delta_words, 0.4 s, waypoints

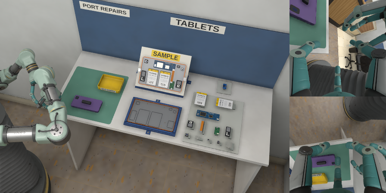R -452 1393 1009, -1 100 -1, -58 0 81, 48, tips 0 -32 147, 28 16 146, -28 16 146. L -514 1411 1085, 45 50 -74, 26 -87 -43, 100, tips 0 58 147, 50 -29 147, -50 -29 147. Base. Camera 1499, 0 79 61, 100 0 0

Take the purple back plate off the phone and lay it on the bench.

R right 1 near 1 tipaway 0 open 1t500500500i501500500m499500500 L right 1 near 1 tipaway 0 open 1t500500500i500500500m500500500 B521377616
